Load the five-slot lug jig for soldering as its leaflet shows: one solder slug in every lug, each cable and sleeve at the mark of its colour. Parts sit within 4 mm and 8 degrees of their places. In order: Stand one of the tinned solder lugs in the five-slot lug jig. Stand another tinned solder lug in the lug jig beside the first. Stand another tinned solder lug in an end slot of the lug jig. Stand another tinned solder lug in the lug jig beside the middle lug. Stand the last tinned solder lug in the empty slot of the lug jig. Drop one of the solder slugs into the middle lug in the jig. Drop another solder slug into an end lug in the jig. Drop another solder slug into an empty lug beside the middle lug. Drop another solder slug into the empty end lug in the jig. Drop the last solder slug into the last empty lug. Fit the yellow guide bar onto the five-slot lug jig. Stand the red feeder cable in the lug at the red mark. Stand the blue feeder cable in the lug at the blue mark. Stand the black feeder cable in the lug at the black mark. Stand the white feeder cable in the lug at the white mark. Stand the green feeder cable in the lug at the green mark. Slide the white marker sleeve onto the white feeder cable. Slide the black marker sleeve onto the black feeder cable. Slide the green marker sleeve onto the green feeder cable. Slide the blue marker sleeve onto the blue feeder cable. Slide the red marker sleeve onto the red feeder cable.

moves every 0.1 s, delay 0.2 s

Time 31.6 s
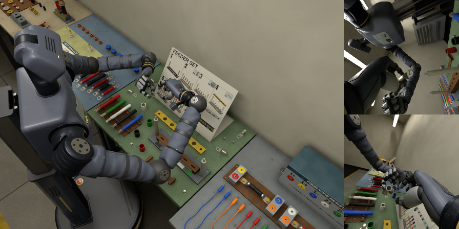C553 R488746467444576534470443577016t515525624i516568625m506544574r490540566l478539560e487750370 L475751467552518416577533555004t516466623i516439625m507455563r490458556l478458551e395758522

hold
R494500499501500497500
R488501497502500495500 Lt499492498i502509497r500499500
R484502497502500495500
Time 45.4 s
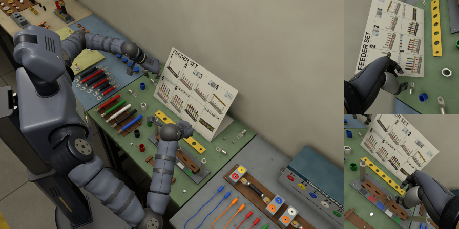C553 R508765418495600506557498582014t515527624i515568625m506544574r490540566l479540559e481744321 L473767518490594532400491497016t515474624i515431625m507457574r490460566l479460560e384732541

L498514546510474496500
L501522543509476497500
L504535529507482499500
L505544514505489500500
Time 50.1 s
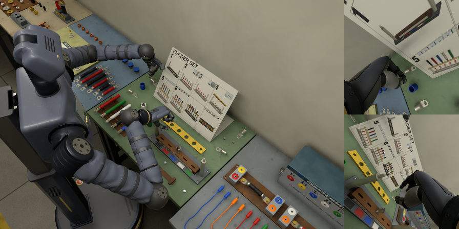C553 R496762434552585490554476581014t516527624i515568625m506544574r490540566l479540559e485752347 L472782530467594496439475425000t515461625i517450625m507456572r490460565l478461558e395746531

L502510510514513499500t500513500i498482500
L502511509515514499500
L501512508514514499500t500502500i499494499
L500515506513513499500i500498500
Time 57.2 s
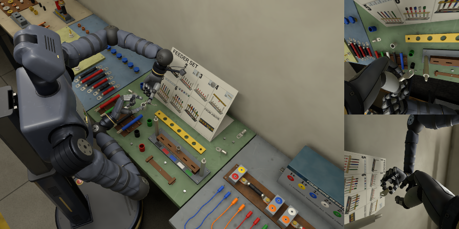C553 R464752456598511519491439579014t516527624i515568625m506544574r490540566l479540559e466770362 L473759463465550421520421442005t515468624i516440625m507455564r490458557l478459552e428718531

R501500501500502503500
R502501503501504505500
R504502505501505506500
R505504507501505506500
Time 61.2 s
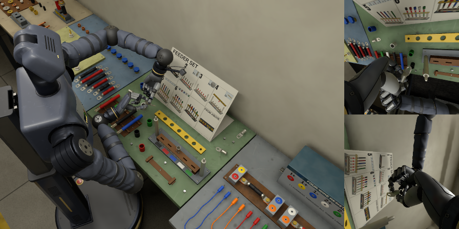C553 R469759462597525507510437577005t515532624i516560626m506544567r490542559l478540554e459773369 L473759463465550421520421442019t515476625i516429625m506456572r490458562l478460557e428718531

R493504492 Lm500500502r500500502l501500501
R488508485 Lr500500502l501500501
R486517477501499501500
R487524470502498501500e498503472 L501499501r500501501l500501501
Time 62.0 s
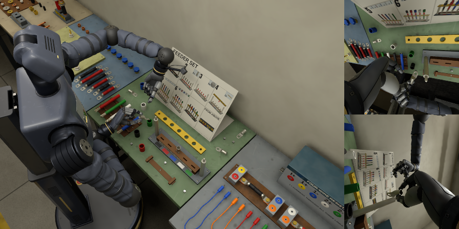C553 R462772444595528515509432573005t515532624i516559626m506544567r490542560l478540554e458774351 L476758466465550420520421442019t515477624i516429625m506457574r490459565l478461559e428717530

R529513465504493524500i501496499e524470448 L494509485495494500500
R541501480500495529500t501506499i501494499r500500499e528465459 L488513477493492500500
R543491494497499530500t501504499i501495498e529467476 L484516474492490500500
R540487503495501529500t500506498i500494498e529471492 L481519471490488501500
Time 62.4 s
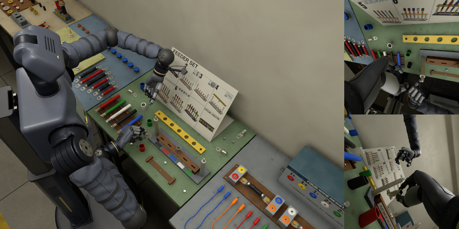C553 R472779430579556526524433570005t515532624i516560626m506544567r490542560l478540554e468762329 L475761460472544414525417450019t515477624i516429625m506457574r490460566l479461560e426721531

R536486507494502529500t500505498m500500499e530473503 L477523464488485501500
R533487508492504528500t500504499i501496499e530475510 L475525459486483501500
R532488508492505529500m500499500e529474515 L474524457486483501500
R532490507492506529500 L475523459487485501500
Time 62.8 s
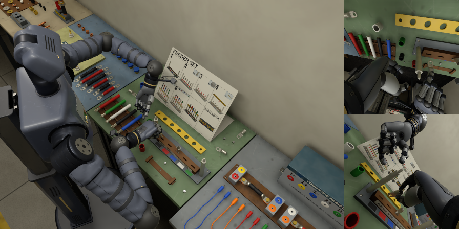C553 R489774432545588516554459574005t515532624i516559625m506545567r490542559l478540554e481750329 L465771442494525403536410475019t515477624i516429625m506457574r490460566l479461560e416731533

R530496503492506527500i500496499r500500501 L479520465489487500500
R523502497492506525500 L483516472492490500500
R510511488494505520500 L487512480495494500500
R500517484496504513500 L492508486497496500500
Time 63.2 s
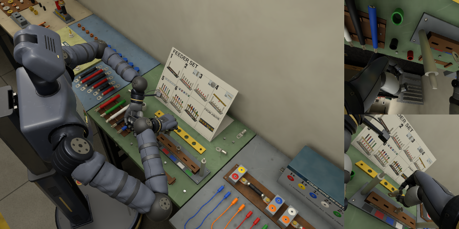C553 R499774432509600503570492571005t515532624i516560626m506544567r490542560l478540554e489740334 L457778428511511401539408494019t515477624i516429625m506457574r490460566l479461560e407741531

R497519488498502506500 L496504493498498500500
R498516496499501502500
R499510500
R500503501500500500500
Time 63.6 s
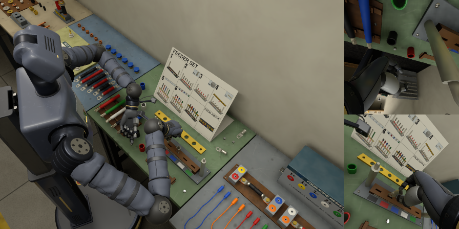C553 R498780428500600500572500569005t515532624i516560626m506544567r490542560l478540554e488741330 L456780425513508401539408498019t515477624i516429625m506457574r490460566l479461560e405744530

hold
hold
hold
R500500500499495497500
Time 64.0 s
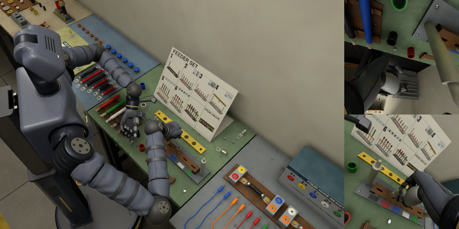C553 R498781428500600500572500569005t515532624i516560626m506544567r490542560l478540554e487741330 L456780425513508401539408497019t515477624i516429625m506457574r490460566l479461560e405744530

R500500501498491495500
R500501501498489494500
R499502500498489494500
R499502500498490495500
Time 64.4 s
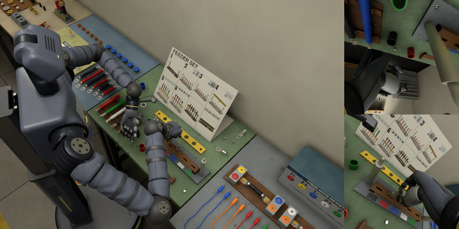C553 R498782428507600498563497578005t515532624i516560626m506544567r490542560l478540554e488740330 L456780425513508401539408497019t515477624i516429625m506457574r490460566l479461560e405744530

R500502500498493496500
R500502500499496498500e502496499
hold
hold
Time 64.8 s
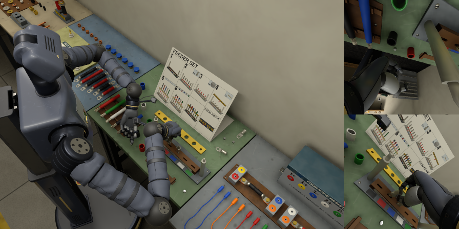C553 R498782428512599497555496583005t515532624i516560626m506544567r490542560l478540554e488739329 L456780425513508401539408497019t515477624i516429625m506457574r490460566l479461560e405744530

R500500500498501497500
R499501500496501494500
R499501501497501495500
R500502501
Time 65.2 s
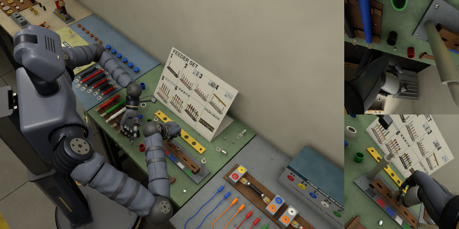C553 R499783428517598494556496583005t515532624i516560626m506544567r490542560l478540554e489740330 L456780425513508401539408497019t515477624i516429625m506457574r490460566l479461560e405744530

R500504500t499504499
R500505499
hold
hold
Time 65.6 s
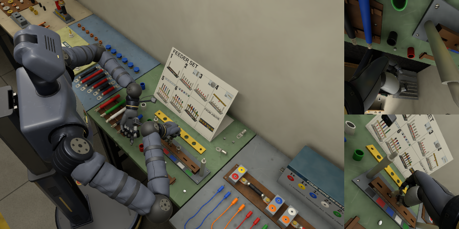C553 R499784428518598493556496583005t515532624i516560626m506544567r490542560l478540554e488741331 L456780425513508401539408497019t515477624i516429625m506457574r490460566l479461560e405744530

hold
R499503500
R499507500
R500509500
R500509500
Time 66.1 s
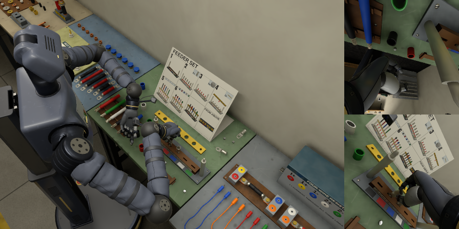C553 R498785428518598493556496583005t515532624i516560626m506544567r490542560l478540554e488741331 L456780425513508401539408497019t515477624i516429625m506457574r490460566l479461560e405744530

R500507500
R500505500
R500503500
hold
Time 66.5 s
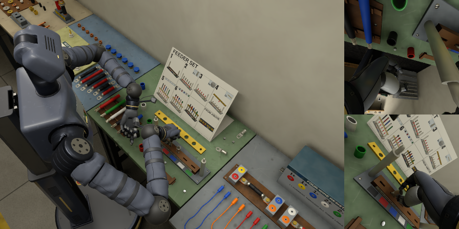C553 R499789428518598493556496583005t515532624i516560626m506544567r490542560l478540554e487743331 L456780425513508401539408497019t515477624i516429625m506457574r490460566l479461560e405744530

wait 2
Rt500502499i500498499
Rt499500500i500499500 Lt500495499i500504499m500500499r500500499l500500499
Rt500498500i500502500 Lt500498500i500502500m500499500r500499500l500501500
Rt500497500i500503500 Li500501500m500499500
Rt500496500i499504500 Lt500495500i500504500m500500498r500500498l500500499
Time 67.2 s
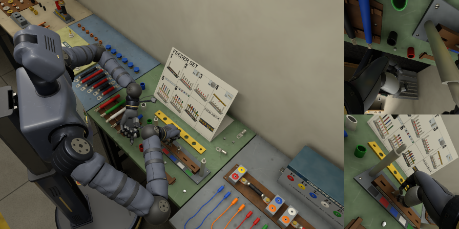C553 R498789428518598493556496583006t514531624i515560626m506544567r490542560l478540554e487743331 L456780425513508401539408497016t515475624i516431625m506457574r490460566l479461559e405744530

Rt500496500i499506500m500500502r500500501l500500501 Lt500501500i500499500m500501500r500501500l500499500
Rm500499503r500499503l500500502 Lt500496500i500503500m500501500r500500499l500500499
Rt501499500m500500505r500498503l500500503 Lt500502501i499499501m500500502r500500501l500500501
Rm500500504r500499503l500500502 Lt500497500i500502500m500499500l501500500
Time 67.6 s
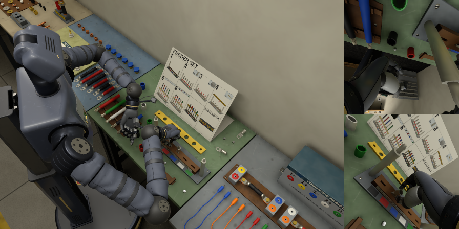C553 R499789428518598493556496583012t514527624i515565626m506543568r490542561l478540555e487743331 L456780425513508401539408497014t515473624i516432625m506457573r490460565l479461559e405744530

Rr500500502l500500502 Lt500502500i500499500m500500501l500500501
R500496500m500500502r500500502 L499500501500502499500t500502500
R500488500r500500502 L497500502499505496500m500500501
R500479500500500501500l501499502 L494500505499508493500i499500500
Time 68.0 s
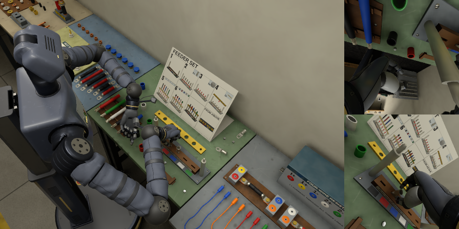C553 R499789428518598493556496583014t515527624i515568626m507543573r490540565l478540558e487743331 L456780425512508401538408497014t515473624i516432625m506457574r490460566l478461560e405744530

R500472500 L490500509498512490500
R503464500502500504500e511480500 L488499514498517487500
R508456501503500508500 L488499518498520484500
R512454502504500510500 L490499520497522482500
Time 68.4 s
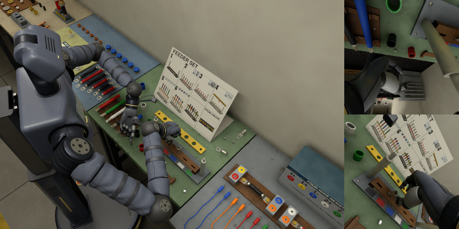C553 R499779428517598493556496583014t515527624i515568626m507543574r490540566l479539560e490737331 L452779428499505400527404494016t515475624i515431625m506457575r490460566l478461560e402743532

R513459503504499509500 L491499521497523481500
R512468503503499507500 L492499521498523481500
R509477502502500505500 L494499520498523481500
R505486501501500503500 L496499520497523481500
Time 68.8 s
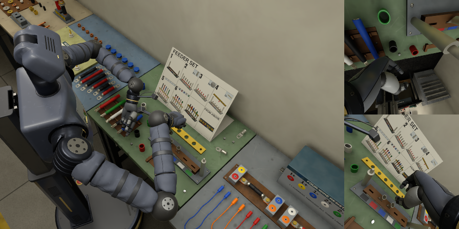C553 R503761429504600499556499583014t515527624i515568626m507543574r490540566l479539560e494728330 L446779437468506405498400494016t515475624i515431625m506457575r490460566l478461560e400740534

L497498520497524481500
R501499500 L498498519497524481500
R500500500 L498499519497523481500
L498499519497523481500e503492503
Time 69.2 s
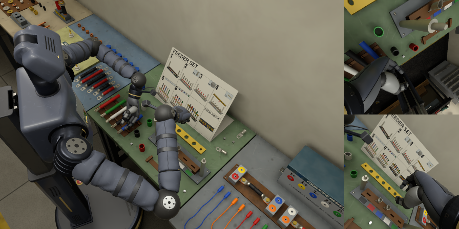C553 R505756430500600500556500583014t515527624i515568626m507543574r490540566l479539560e495727331 L443779448438518424466406506016t515475624i515431625m506457575r490460566l478461560e401738535

L499498519497523482500
L500498519496523482500
L500499519495524482500
L500499518494524482500
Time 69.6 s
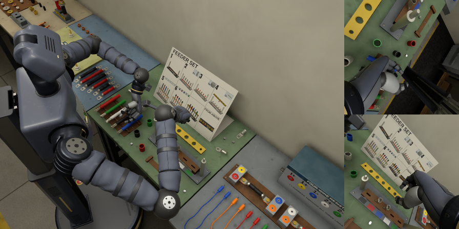C553 R505756430500600500556500583014t515527624i515568626m507543574r490540566l479539560e495727331 L442779456424532443449417522016t515475624i515431625m506457575r490460566l478461560e401735536

L500499518494524483500
L500499519494524483500
L501499519493524483500
L501499519493524484500
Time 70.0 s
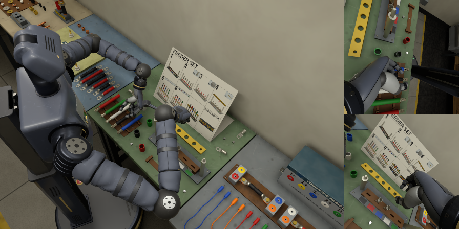C553 R505756430500600500556500583014t515527624i515568626m507543574r490540566l479539560e495727331 L442779466419552472442437552016t515475624i515431625m506457575r490460566l478461560e401734537

L501499520492524485500
L501500520492525485500
L501501520491525485500
L501500520491525486500
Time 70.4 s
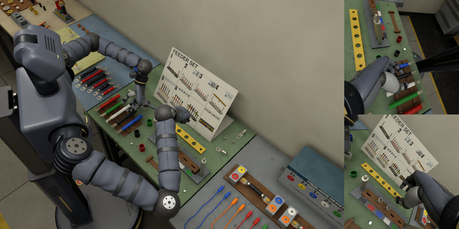C553 R505756430500600500556500583014t515527624i515568626m507543574r490540566l479539560e495727331 L443779474425566490451455574016t515475624i515431625m506457575r490460566l478461560e400733538

L502500521491525487500
L502501522491525487500
L503502522490526487500
L503502522490526488500e500495502
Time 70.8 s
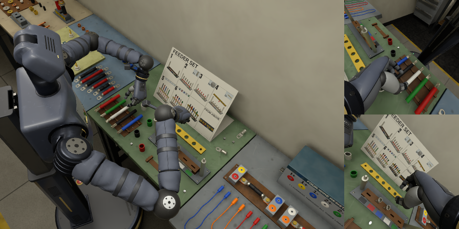C553 R505756430500600500556500583014t515527624i515568626m507543574r490540566l479539560e495727331 L444780484440580506475474593016t515475624i515431625m506457575r490460566l478461560e399732539

L503502523490526488500
L504503524491526488500
L504504525491526488500
L505505526490526488500
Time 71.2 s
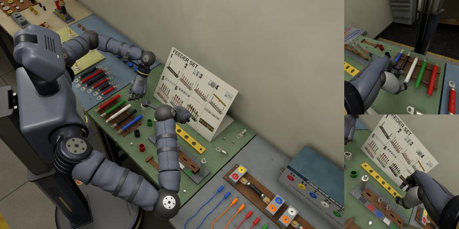C553 R505756430500600500556500583014t515527624i515568626m507543574r490540566l479539560e495727331 L446782494460591512509490599016t515475624i515432625m506457575r490460566l478461560e398730539

L506507526490526489500
L506509526491525489500
L507511526491523489500
L506513522492520490500
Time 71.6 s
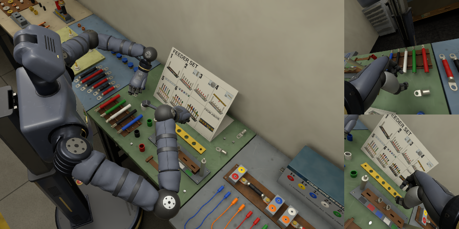C553 R505756430500600500556500583014t515527624i515568626m507543574r490540566l479539560e495727331 L449785505481598510545500589016t515475624i515432625m506457575r490460566l478461560e398730539

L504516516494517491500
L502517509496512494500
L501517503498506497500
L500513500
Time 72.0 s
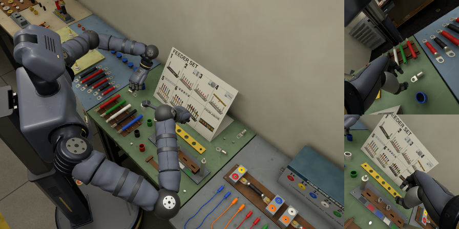C553 R505756430500600500556500583014t515527624i515568626m507543574r490540566l479539560e495727331 L452791513497600502568500574016t515475624i515432625m506457575r490460566l478461560e398731539

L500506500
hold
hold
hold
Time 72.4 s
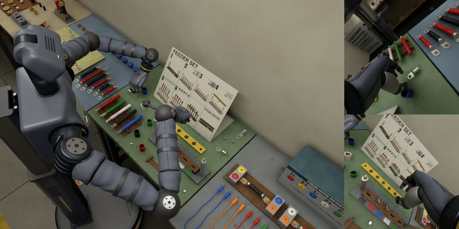C553 R505756430500600500556500583014t515527624i515568626m507543574r490540566l479539560e495727331 L452795514498600501570500571016t515475624i515432625m506457575r490460566l478461560e398733538

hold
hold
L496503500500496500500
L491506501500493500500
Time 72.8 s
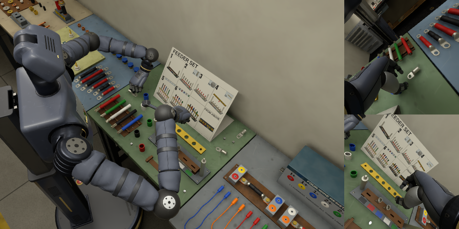C553 R505756430500600500556500583014t515527624i515568626m507543574r490540566l479539560e495727331 L452795514498600501570500572016t515475624i515432625m506457575r490460566l478461560e398733538

L488508503500492500500
L488509505500493500500
L488510507500495500500
L489510506500497500500
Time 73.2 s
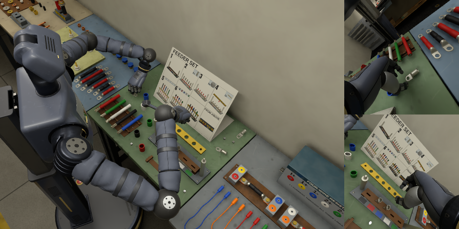C553 R505756430500600500556500583014t515527624i515568626m507543574r490540566l479539560e495727331 L449798515498600501563500578016t515475624i515432625m506457575r490460566l478461560e393732539

L491508506
L493506505
L494505504
L496504502
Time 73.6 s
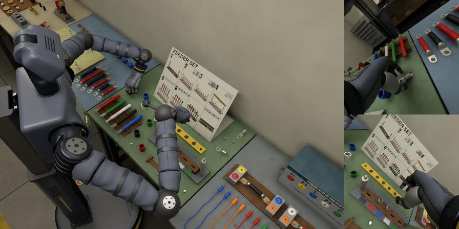C553 R505756430500600500556500583014t515527624i515568626m507543574r490540566l479539560e495727331 L444802517498600501560500580016t515475624i515432625m506457575r490460566l478461560e389732540

hold
L500500500
hold
hold
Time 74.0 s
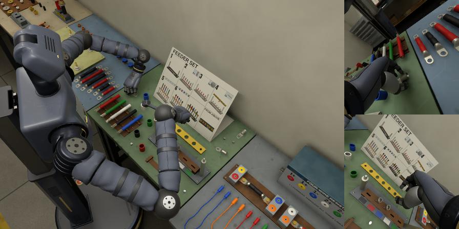C553 R505756430500600500556500583014t515527624i515568626m507543574r490540566l479539560e495727331 L443803518498600501560500580016t515475624i515432625m506457575r490460566l478461560e388732540

Lt500495500i500504500
hold
Lt500495500i500504500
Lt500496500i500505500
Lt500496500
Lt500496500i501505500
